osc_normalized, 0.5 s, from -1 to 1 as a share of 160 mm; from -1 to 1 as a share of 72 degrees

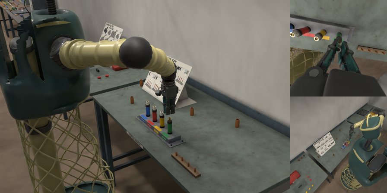R 534 -355 178, 0 0 -100, 5 -100 0, 12. Base. Camera -44 -1700 957, 29 86 -43, 94 -34 -5

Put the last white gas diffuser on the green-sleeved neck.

[0.011, 0.003, -0.096, 0.000, 0.000, 0.000, 0.87, 0.000, 0.000, 0.000]
